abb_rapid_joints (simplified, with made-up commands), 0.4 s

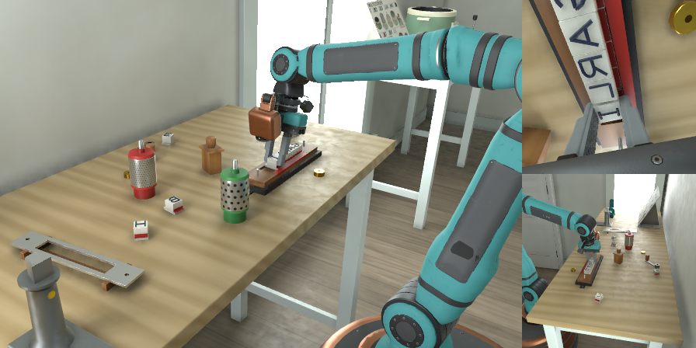R joints 6 -19 121 14 77 -102, 462 14 44, 3 24 -97, -100 -5 -4, 26. Camera -145 943 518, 52 -74 -42, -82 -58 2
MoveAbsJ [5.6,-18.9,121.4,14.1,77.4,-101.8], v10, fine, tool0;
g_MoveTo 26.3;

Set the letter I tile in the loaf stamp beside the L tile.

MoveAbsJ [5.8,-17.7,120.8,13.7,79.3,-101.5], v20, fine, tool0;
g_MoveTo 20.3;
